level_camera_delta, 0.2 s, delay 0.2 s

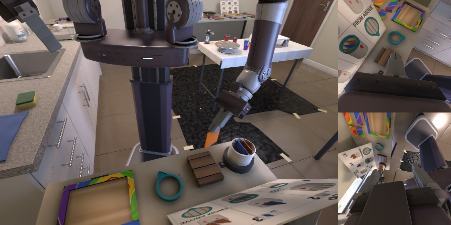R -296 136 441, 41 91 -5, -54 28 79, 94. L 151 382 393, -55 72 -41, -59 1 81, 1. Base. Camera 567, 1 63 78, 100 -1 0

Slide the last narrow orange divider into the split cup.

R500500500500500500500 L546500499499437500499 B500500500
